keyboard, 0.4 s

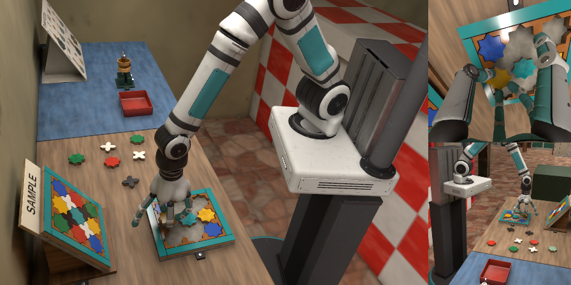R -45 757 692, 0 100 1, 68 0 -74, 35, tips 0 -25 146, 91 -29 145, 15 18 146, -17 22 146, -90 -29 145. Base. Camera 814, 6 58 81, 99 -10 0

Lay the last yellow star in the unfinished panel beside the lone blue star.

> d1 f13 q2 x15
